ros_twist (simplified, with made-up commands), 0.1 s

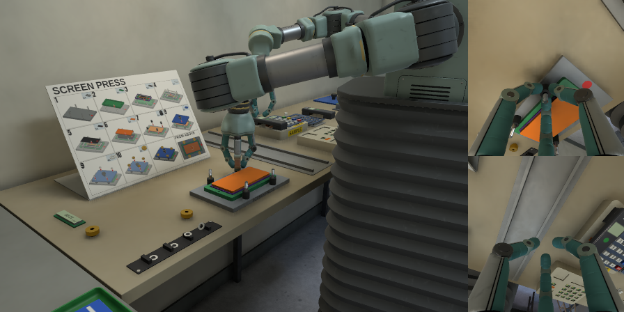R 542 -213 919, 0 1 -100, -24 -97 -1, 25, tips 0 -20 147, 18 10 147, -18 10 146. L 470 75 840, 0 0 -100, -56 -83 0, 13, tips 0 14 147, 13 -7 147, -14 -7 147. Base. Camera -4 975 1229, 45 -83 -34, -88 -48 0

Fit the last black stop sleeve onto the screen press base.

right_twist: {linear: {x: 0.000, y: 0.000, z: 0.000}, angular: {x: 0.00, y: 0.00, z: 0.00}}
right_gripper: {position: 0.025}
right_thumb: {thumb_x: 0.000, thumb_y: 0.000, thumb_z: 0.000}
right_index: {index_x: 0.000, index_y: 0.000, index_z: 0.000}
right_middle: {middle_x: 0.000, middle_y: 0.000, middle_z: 0.000}
left_twist: {linear: {x: 0.000, y: 0.000, z: 0.000}, angular: {x: 0.00, y: 0.00, z: 0.00}}
left_gripper: {position: 0.013}
left_thumb: {thumb_x: 0.000, thumb_y: 0.021, thumb_z: 0.011}
left_index: {index_x: 0.021, index_y: -0.009, index_z: 0.010}
left_middle: {middle_x: -0.030, middle_y: -0.011, middle_z: 0.010}
cmd_vel: {linear: {x: 0.000, y: 0.000}, angular: {z: 0.00}}
